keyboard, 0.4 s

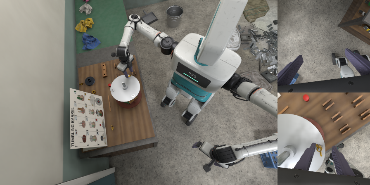R -167 952 579, 1 100 0, 55 0 84, 50. L 290 923 2, 0 100 0, -76 0 65, 128. Base. Camera 1163, -9 91 40, 100 10 0

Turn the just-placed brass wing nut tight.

R> d4 w26 x1
